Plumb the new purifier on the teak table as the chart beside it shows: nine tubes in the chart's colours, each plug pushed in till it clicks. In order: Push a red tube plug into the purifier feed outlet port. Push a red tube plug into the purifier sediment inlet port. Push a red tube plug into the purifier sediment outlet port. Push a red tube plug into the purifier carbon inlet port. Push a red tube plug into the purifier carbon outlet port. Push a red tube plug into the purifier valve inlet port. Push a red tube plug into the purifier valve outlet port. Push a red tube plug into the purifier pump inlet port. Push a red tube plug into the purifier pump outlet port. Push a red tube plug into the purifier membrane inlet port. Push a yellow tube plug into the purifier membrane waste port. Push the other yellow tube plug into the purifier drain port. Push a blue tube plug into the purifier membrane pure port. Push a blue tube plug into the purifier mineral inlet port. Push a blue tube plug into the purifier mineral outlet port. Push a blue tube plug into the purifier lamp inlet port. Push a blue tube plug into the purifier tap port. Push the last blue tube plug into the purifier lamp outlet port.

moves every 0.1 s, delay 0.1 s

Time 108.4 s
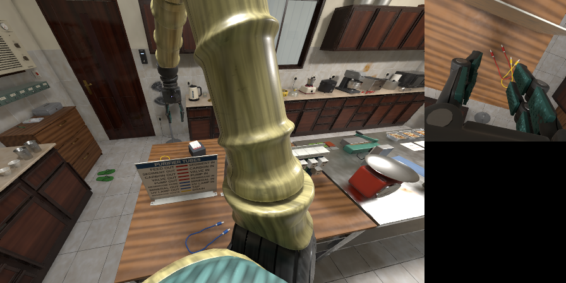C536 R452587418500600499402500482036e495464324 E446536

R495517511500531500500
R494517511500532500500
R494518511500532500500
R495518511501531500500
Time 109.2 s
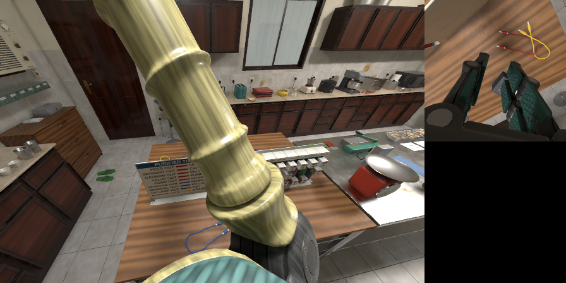C536 R447604429500600499435501576030e463481329 E446536

R495518512501532500500
R495518511500532500500
R494518511500531500500
R494518511501531500500
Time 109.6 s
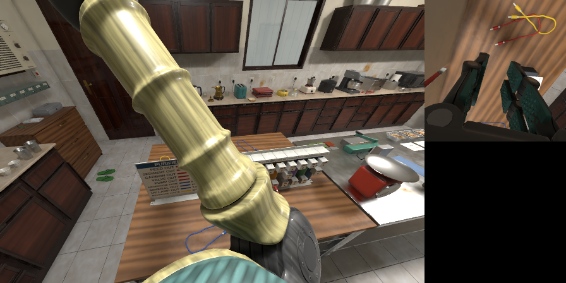C536 R445611434500600499473501596030e454489331 E446536

R495518511501531500500
R495517511501531500500
R495519511500532500500
R495527511500531500500e478532509
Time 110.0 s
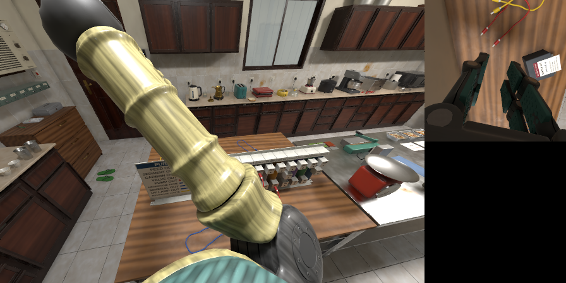C536 R442620439500600499527501596030e442503335 E446536

R495538511501529500500
R495552508501522500500
R498562505501514500500
R500567502e491537522
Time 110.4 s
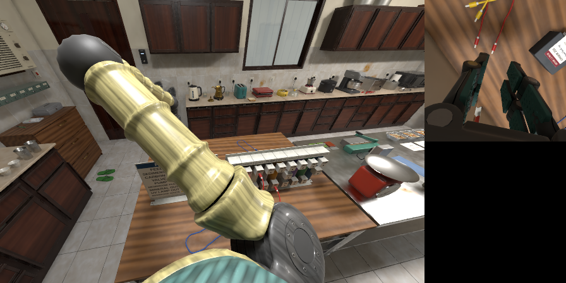C536 R441642443501600500558500581030e435519342 E446536

R501567500500501501500e494536522
R501566499
R500564499
R500558499
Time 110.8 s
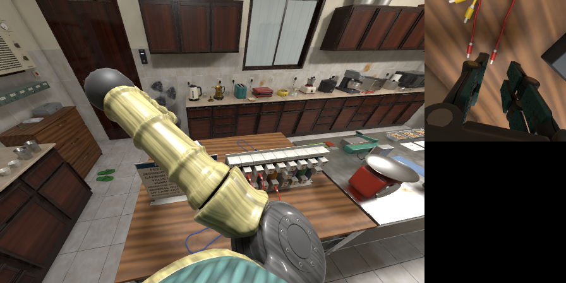C536 R441672443500600499560501580030e432536352 E446536

R500551499
R500541499e498528511
R500529499e498521507
R499515499e500510504
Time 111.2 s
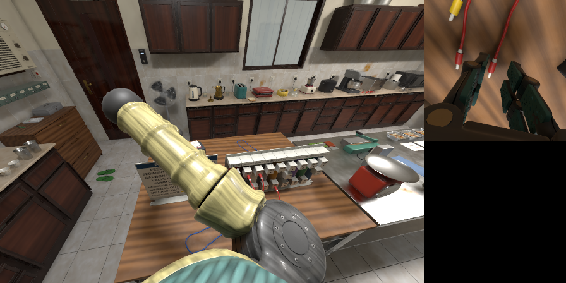C536 R441690443500600499559500581030e432548357 E446536

R500504498501500500500e500502501
hold
hold
R500512500500500500496
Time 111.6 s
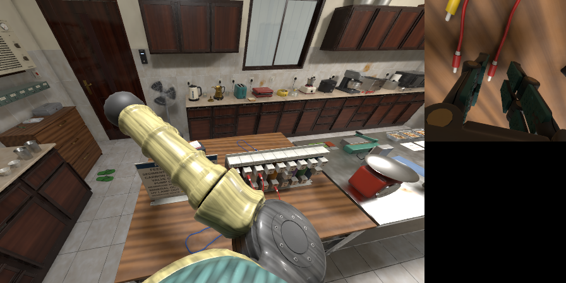C536 R441692443500600500559500580030e431549357 E446536

R501525501500501500500
R501531501
R501530500500501500500
R501525499
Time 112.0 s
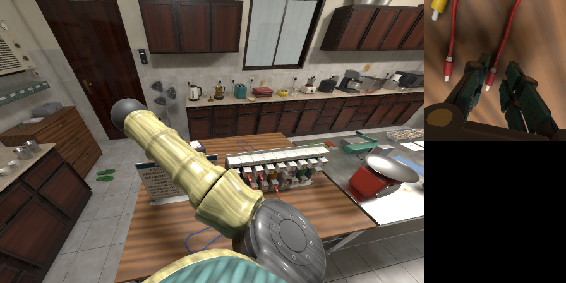C536 R441704443501600499560500580026e432558361 E446536

R499518499
R500509499
hold
hold
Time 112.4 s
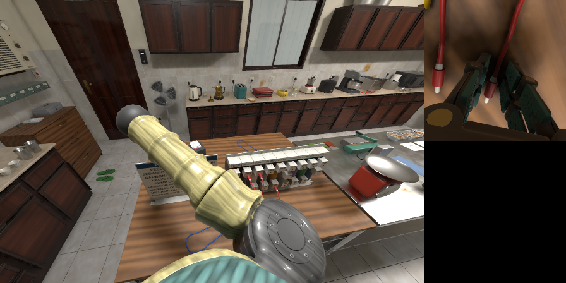C536 R441709443501600500561500580026e433562363 E446536

hold
R500500500500500500474
hold
hold
hold
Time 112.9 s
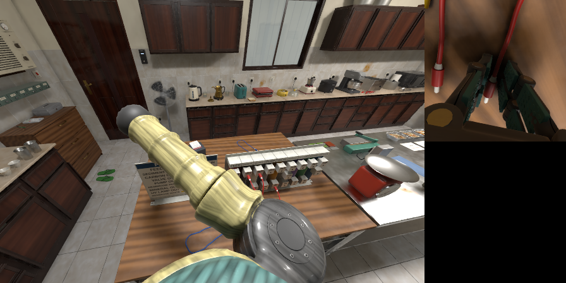C536 R441709443501600500561500580013e433562363 E446536

hold
hold
R509491500
R518482501e506484503
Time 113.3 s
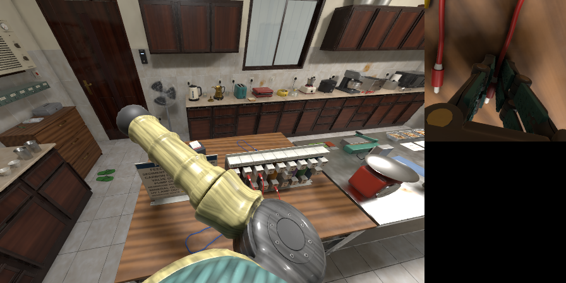C536 R443708443501600500561500580013e433560363 E446536

R522476502e508479503
R522474502500500500500e508478502
R520472502e508477501
R519472501e507478500
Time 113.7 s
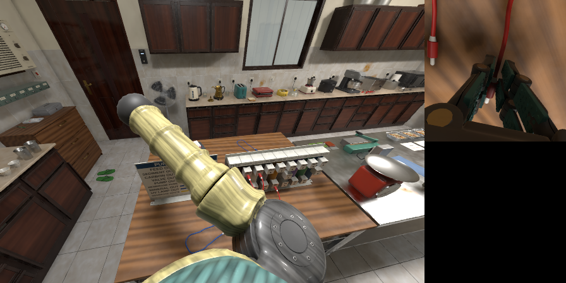C536 R452697444500600500560500580013e437550364 E446536

R518469500e507476498
R516467500e507475497
R514465500e505475494
R511464500e504476492
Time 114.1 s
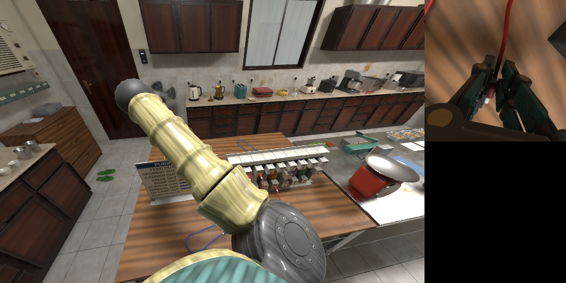C536 R459682445500600500560500580013e440538362 E446536

R508463500e503476490
R506461499e502476488
R505460499e501477487
R503460499e501477486
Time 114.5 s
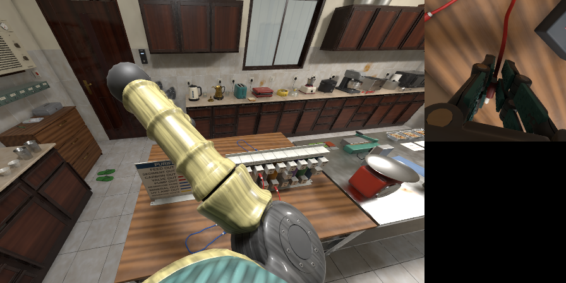C536 R462666445500600500560500580013e441527357 E446536

R504460499e502477486
R504461499e503478486
R504461499e503480486
R503460499e503480486
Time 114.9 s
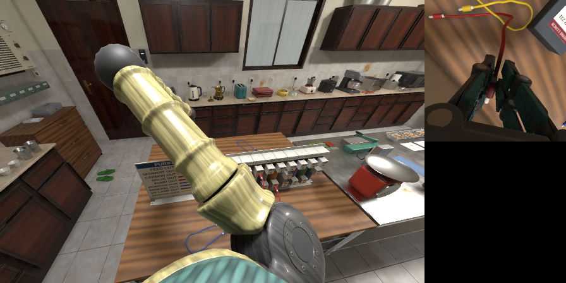C536 R464648445500600500560500580013e443517351 E446536

R503460499e503480486
R504460498e503481486
R504459499e504481486
R504459499500499500500e506481486
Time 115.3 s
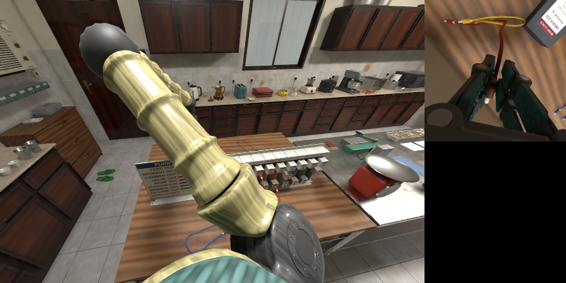C536 R465633445500600500560500580013e444510346 E446536

R504456499500496500500e508480486
R503452499500492500500e510478485
R503448499500486500500e514474485
R503447499499480500500e518472486
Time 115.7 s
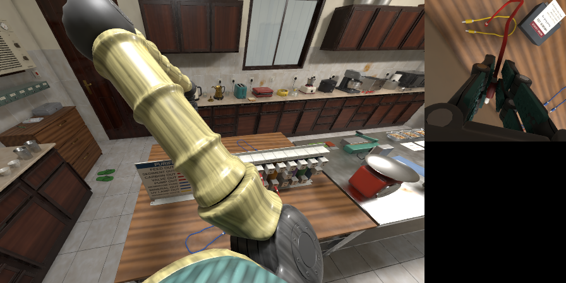C536 R467612445500600501553500585013e448500339 E446536

R502449499499475500500
R501453500500471500500
R500456500500470500500
R499456500500469500500
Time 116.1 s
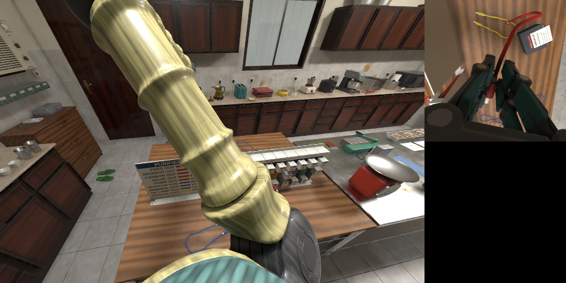C536 R467588445500600500509500600013e460485332 E446536

R500456499500469500500
R500455499500470500500
R499456500499470500500
R497458501499469500500
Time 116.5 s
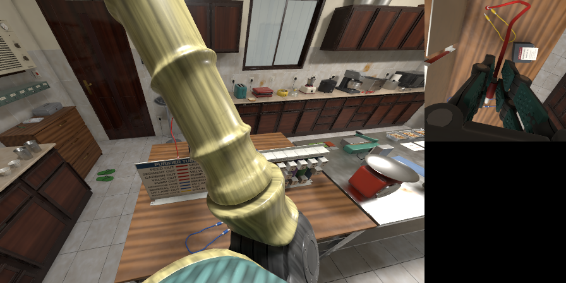C536 R467568445500600500462500593013e473475329 E446536

R492462502500469500500
R487466503500469500500
R481471504500470500500e515495504
R475475506500470500500e511499507
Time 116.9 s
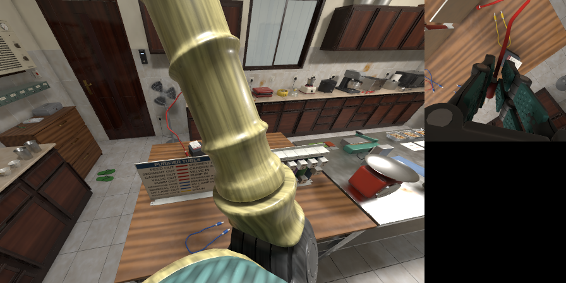C536 R462553446500600500424500565013e482471330 E446536

R469481508500469500500e509502512
R464484509500469500500e506505516
R461487510500470501500e502508518
R459489510500470501500
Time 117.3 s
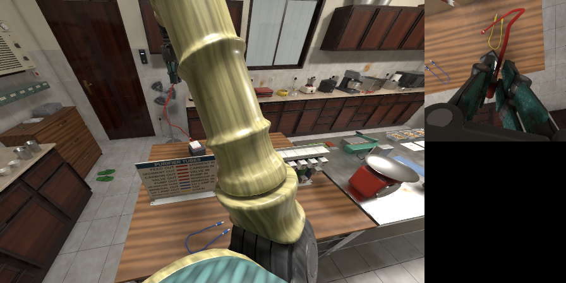C536 R446546450500600500403500523013e484473336 E446536

R458489510500469501500
R458489510500469500500
R459489510500470500500
R459490510500470501500
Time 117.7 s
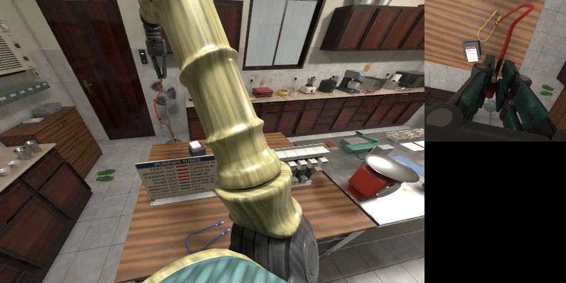C536 R430541454501600500402501481013e482478343 E446536

R463490509500472501500
R467491508500475501500
R472493506500480501500
R479495505500485500500
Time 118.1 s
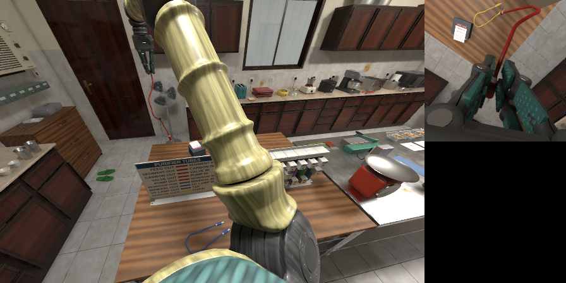C536 R413537458500600500419500441013e476490355 E446536

R489497502500491500500
hold
hold
R500498498
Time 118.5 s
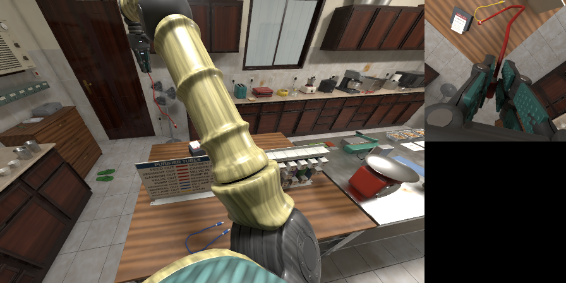C536 R410536459500600500425500434013e474493358 E446536

hold
hold
hold
hold
